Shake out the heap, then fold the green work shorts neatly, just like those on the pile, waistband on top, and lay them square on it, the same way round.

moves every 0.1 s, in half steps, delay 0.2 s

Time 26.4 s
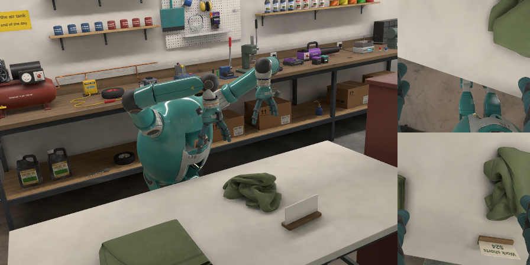C520 R508628572500600501573500568126t500425646i512574647m488574647e436582584 L569628647500600500426500432126t500575645i512426647m488426647e590584717

hold
R490498493500504500500
R471492483500510500500
R456488473500514500500
R446486466500518500500
R438484463500522500500
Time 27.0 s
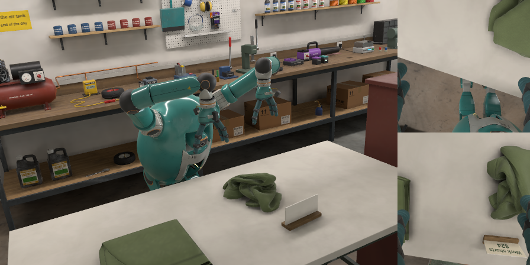C520 R503626568500600501577500563126t500425646i512574647m488574647e432583583 L569628647500600500426500432126t500575645i512426647m488426647e590584717

R433482460500524500500e452506504
R428482457500524500500e452504507
R425482454500524500500
R425482454499526502500
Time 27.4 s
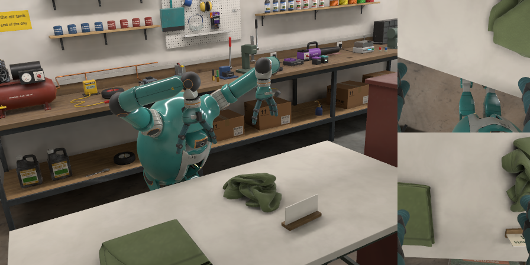C520 R488622560500600501587499549126t500425646i512574647m488574647e421585584 L569628647500600500426500432126t500575645i512426647m488426647e590584717

R425480454499526502500
R426480455500526500500
R428482457500524500500
R433484460499522502500
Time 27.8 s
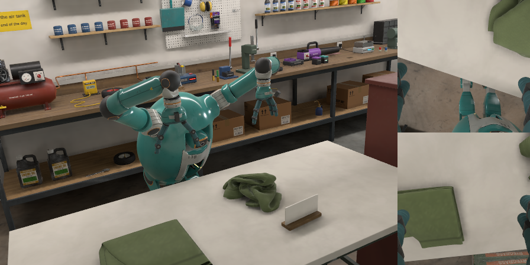C520 R472618550500600501595499531126t500425646i512574647m488574647e412588585 L569628647500600500426500432126t500575645i512426647m488426647e590584717

R439484462499522502500
R446486466500520500500e486498507
R454488472500516500500e489492509
R469492482499510502500e493494507
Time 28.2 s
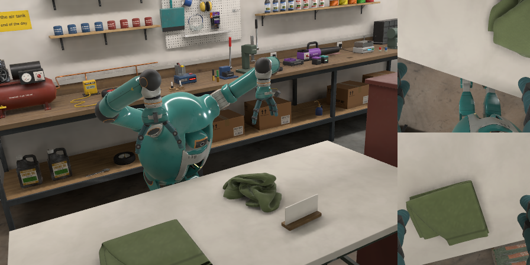C520 R458615541500600501599499514126t500425646i512574647m488574647e408589586 L569628647500600500426500432126t500575645i512426647m488426647e590584717

hold
R498500499
hold
Rt500501500i500499500m500499500
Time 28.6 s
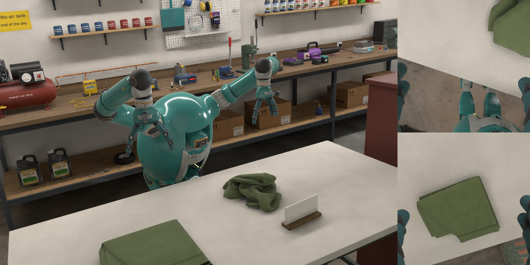C520 R454614539500600500599500510126t500425646i512574647m488574647e407589586 L569628647500600500426500432126t500575645i512426647m488426647e590584717

R508506503500492500500
R518516505500480500500
R528522509500470500500t500503501i500498501m500498501
R534526511500466500500t500501500i500499500m500499500
R537530513500460500500t500502501i500498501m500498501
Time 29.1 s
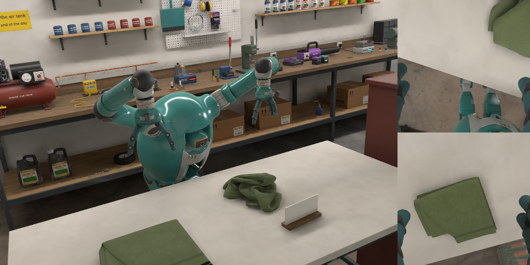C520 R456616539500600500598500520126t500426646i512573647m488573647e408589586 L569628647500600500426500432126t500575645i512426647m488426647e590584717

R539534514500456500500t500507502i500495501m500495501
R542536513498454499500t500503501i500499501m500499501
R544538513500452500500t500509502i500493502m500493502
R548540515500448500500t500499500i500500499m500500499
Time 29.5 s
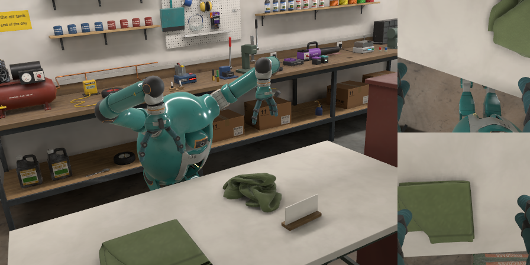C520 R465623542500600500587500549121t500431647i512569648m488569648e409591584 L569628647500600500426500432126t500575645i512426647m488426647e590584717

R549542516500446500500t500508501i500493501m500493501
R551542517500444500500t500497499i500504499m500504499
R551544517501444498500t500507500i500496501m500496501
R551544517501442498500t500494497i500505498m500505498
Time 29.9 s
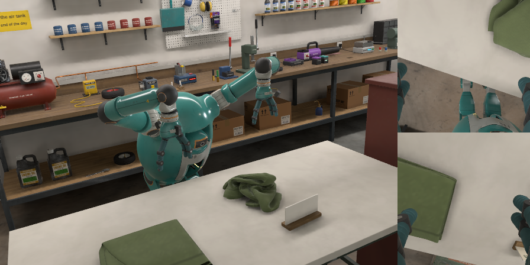C520 R475632546499600500561501579112t500436648i512565649m488565649e414592582 L569628647500600500426500432126t500575645i512426647m488426647e590584717

R553544518500442500500t500503500i500498500m500498500
R553544518500442500500t500495498i500502498m500502498e532500492
R553546518500442500500t500504500i500499500m500499500
R553544518498442499500t500508501i500495501m500495501
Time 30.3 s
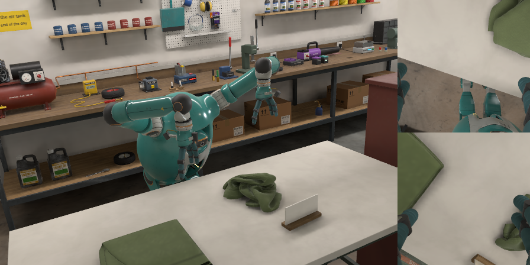C520 R487642550500600500521500598114t500435647i512567648m488567648e420593580 L569628647500600500426500432126t500575645i512426647m488426647e590584717

R551544517498444499500t500498499i500501499m500501499
R548540515500446500500t500498499i500501499m500501499
R548540515500448500500t500502500i500499500m500499500e539508492
R546538514500450500500t500501500i500499500m500499500e538508494
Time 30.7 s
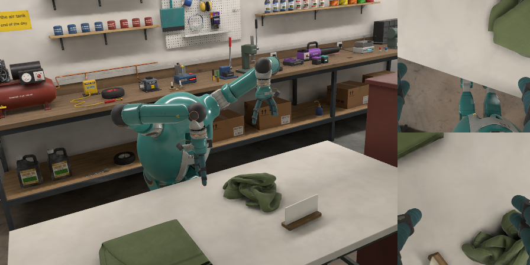C520 R497650553500600500483500598107t500439647i512564648m488564648e426594578 L569628647500600500426500432126t500575645i512426647m488426647e590584717

R543536515500454500500t500506501i500494501m500494501e535510495
R539534514500456500500t500499500i500501500m500501500e534508496
R535530512498460499500t500505500i500497500m500497500
R531528511500464500500t500498499i500501499m500501499
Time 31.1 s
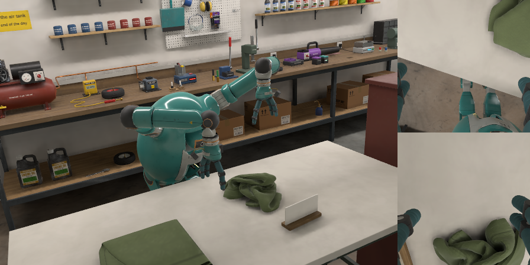C520 R508660557500600500443500582105t500440647i512563648m488563648e437597576 L569628647500600500426500432126t500575645i512426647m488426647e590584717

R529524510500468500500t500506501i500494501m500494501
R520516506500480500500t500494499i500501499m500501499
R508506503
hold
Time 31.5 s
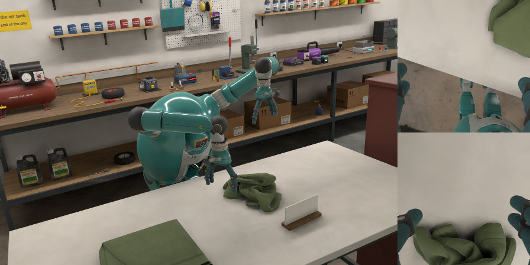C520 R514666559500600500424500565101t500442647i512561648m488561648e443599576 L569628647500600500426500432126t500575645i512426647m488426647e590584717

hold
R502502501501500498500t500501500i500500499m500500499 L498502499t500499500i500501500m500501500
R514508504502498497500t500505500i500498500m500498500 L491508492t500497501i500503501m500503501
R525514509505500496500t500514501i500491502m500491502 L482514483498500499500t500489504i500508503m500508503
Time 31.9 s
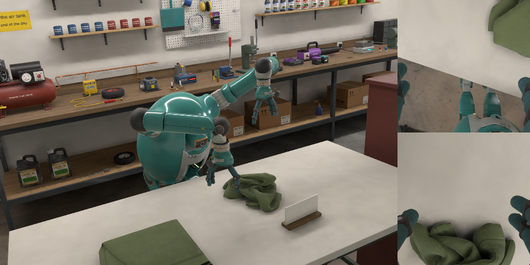C520 R515666559500600500423500564109t500436646i512563647m488563647e443599576 L569628647500600500426500432126t500575645i512426647m488426647e590584717

R531516511506500494500t500504499i500494500m500494500 L475518476t500496501i500502501m500502501
R531516511506500494500 L473520472497500498500t500489503i500508502m500509502
R531518511506500494500t500498499i500498499m500498499 L468524469t500503497i500499498m500499498
R533518512506500494500t500504500i500496500m500496500 L466526468497500498500t500501497i500500498m500500498
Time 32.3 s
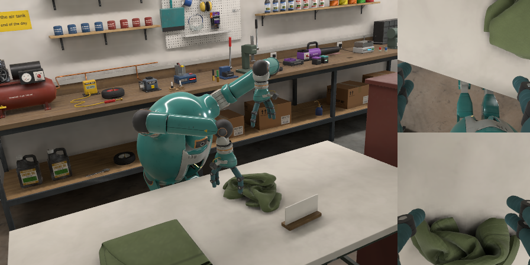C520 R520669562503600504423500564094t500445646i512556647m488556647e447602575 L565631643501600499426500432120t500568648i512431648m488431648e589585712

R533516512506500494500t500503500i500495500m500495500e522504503 L463526466498500496500t500502497i500500498m500499498
R531518511506500494500t500507500i500495500m500495500e521508502 L462528463498500496500t500497499i500502499m500502499
R531516511504500493500t500503500i500495500m500495500e522512500 L459530461497500498500t500496500i500504500m500504500
R531520511506500494500t500506500i500495500m500495500 L459530461495500497500t500495500i500504500m500504500
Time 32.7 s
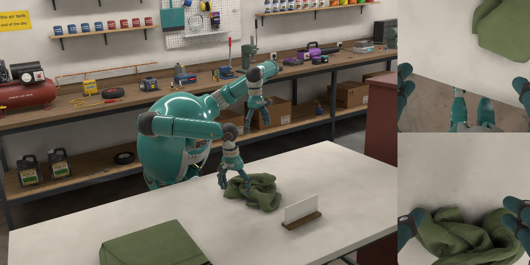C520 R528672564507599508423500564089t500446645i512552647m488552647e452604575 L557637636504600497426501433117t500567645i512433647m488433647e586585703

R532516510506500494500t500508500i500495500m500495500 L459528461495498497500t500497500i500504500m500504500e477498458
R531516511506500494500t500509500i500495500m500495500 L459530461t500498500i500504500m500504500e476498457
R533518512504500493500t500508500i500495500m500495500 L459530461497500498500t500498500i500504500m500504500
R530520513503500495500i500495500m500495500 L460530463495500497500t500498500i500504500m500504500
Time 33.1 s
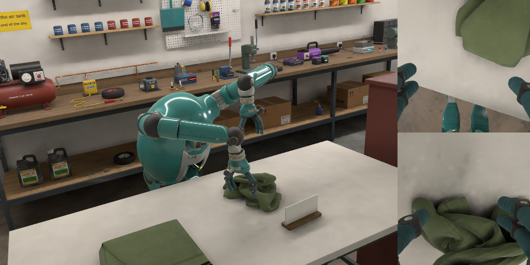C520 R535676567511599513423500564076t500454645i512546647m488546647e457607575 L548643627506600495427501432107t500562646i512438647m488438647e581585694

R519524508504500498500t500500501i500495500m500495500 L463528466495500497500t500497500i500504500m500504500
R508526506t500504500i500496500m500496500 L465526467t500497500i500504500m500504500
R506534506t500513498i500490499m500490499 L468524469497500498500t500497500i500504500m500504500
R506538506t500504499i500497500m500497500 L471522471t500497500i500505500m500504500
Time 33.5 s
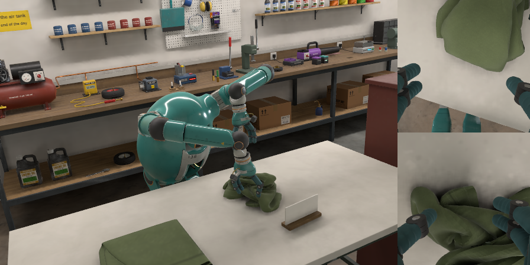C520 R540680569514598516423501564065t500459646i512541647m488541647e460610576 L541649620508599492427500432100t500560646i512442647m488442647e577587687

R507536504t500497500i500501500m500501500 L475518476497500498500t500497500i500505500m500504500
R504530505 L480514479t500497500m500504500
R502516504 L488508489t500497500
Rt500497500 Lt500497500
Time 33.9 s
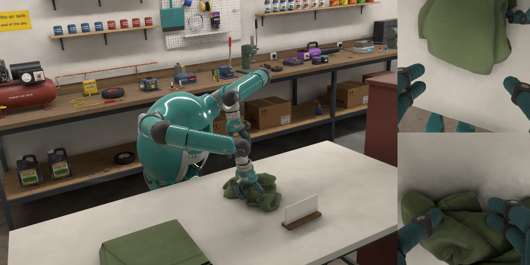C520 R541688570514598516423501564055t500464645i512536646m488537646e462614575 L534654613509599491427500432092t500556646i512447647m488447647e572589679

L500500500t500496500i500504500m500504500
Lt500488500i500511500m500511500
Lt500497500i500502500m500502500
Rt500499501 Lt500502500i500497500m500497500
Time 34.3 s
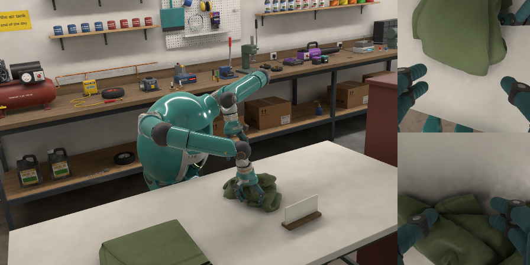C520 R541690571514598516423501564062t500460645i512539646m488539646e462615575 L533655612510599490427500432084t500552646i512451647m488451647e571589678

hold
hold
hold
hold
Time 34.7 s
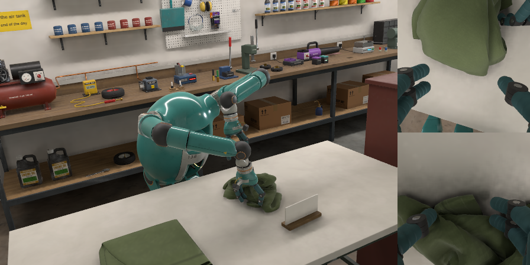C520 R541690571514598516423501564063t500459646i512539646m488539646e462615575 L533655612510599490427500432084t500551646i512450647m488450647e571589678

hold
Rt500500499
hold
Rt500501499
R500502500t500501500
R499506497499500502500
R499510497497500501500
R497512498496502502500
R497512498e508494503
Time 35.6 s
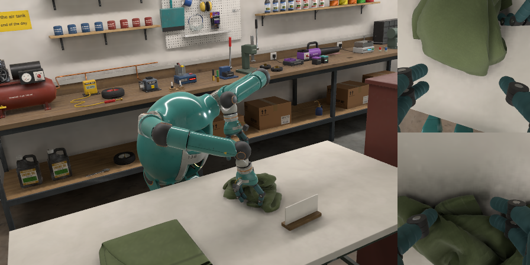C520 R541691570514598515423501564061t500460645i512539646m488539646e462615575 L533655612510599490427500432084t500552646i512450647m488450647e571589678

R499512497498500503500e509496504
R499510497
Rt500500501
hold
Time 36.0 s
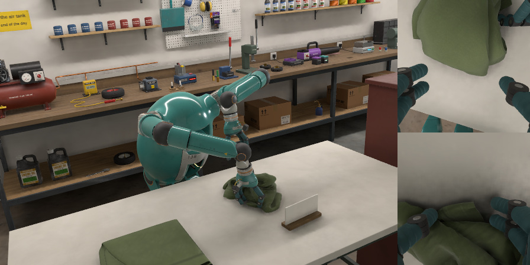C520 R541692570512598513423501564062t500460645i512539646m488539646e464615576 L533655612510599490427500432084t500552646i512450647m488450647e571590678

Ri500499501
hold
Rt500501500m500499500
Rt500512498i500491500m500491499
R497506498t500523495i500483498m500483498
R497506498498500499500t500533489i500473494m500474494
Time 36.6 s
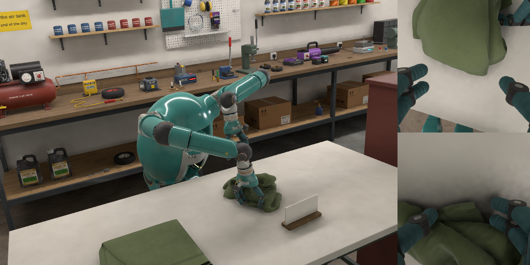C520 R541692570511598513424500564058t500462646i512539646m488537646e464615576 L533655612510599490427500432084t500552646i512450647m488450647e571590678

R499506497t500529489i500473494m500476494
Rt500516495i500483497m500484497
Rt500502502i500493500m500493500
Rt500494506i500501503m500500502
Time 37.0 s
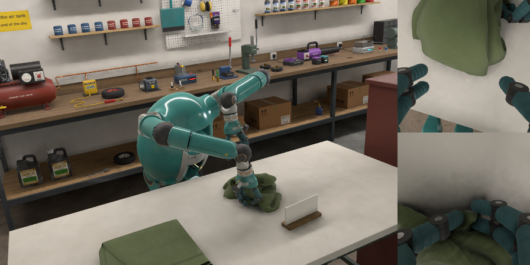C520 R540693570512599513424501564000t500495636i512512641m488512641e463615576 L533655612510599490427500432084t500552646i512450647m488450647e571590678

Rt500492505i500504503m500502502
Rt500489505i500508503m500507503
Rt500484504i500513503m500513503
Rt500483503i500516503m500515502
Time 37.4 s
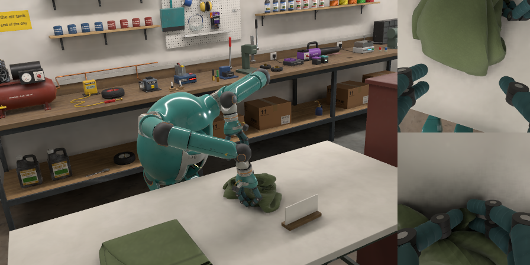C520 R540693569512598512424501564008t500488642i512513644m488514644e463615576 L533655612510599490427500432084t500552646i512450647m488450647e571590678

Rt500485502i500515503
Rt500489502i500514503
Rt500493501i500513502
Rt500499500i500512502
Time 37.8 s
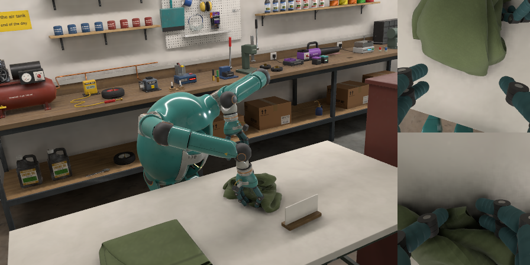C520 R541693569512598512424501564039t500470645i512523645m488528646e463615576 L533655612510599490427500432084t500552646i512450647m488450647e571590678

Rt500503499i500504501
Rt500514496i500492499m500491498
Rt500525492i500482496m500482495
Rt500530488i500476493m500477493
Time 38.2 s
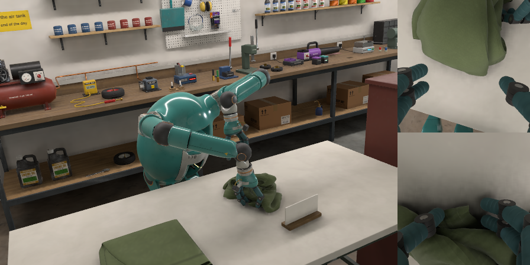C520 R540693569512599513424501564038t500472645i512527645m488527646e463615576 L533655612510599490427500432084t500552646i512450647m488450647e571590678

Rt500520492m500483495
Rt500507499i500490498m500492499
Rt500499502i500496500m500498501
Rt500494504i500501502m500503502
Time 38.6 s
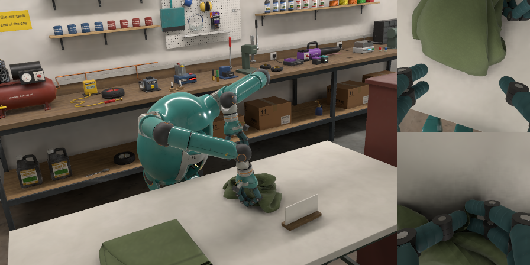C520 R540693570512598513424501564000t500494638i512510642m488509642e463615576 L533655612510599490427500432084t500552646i512450647m488450647e571590678

Rt500486506i500509503m500510503
Rt500483507i500514504m500514504
Rt500485505i500515504
Ri500514503
Rt500494501i500512503
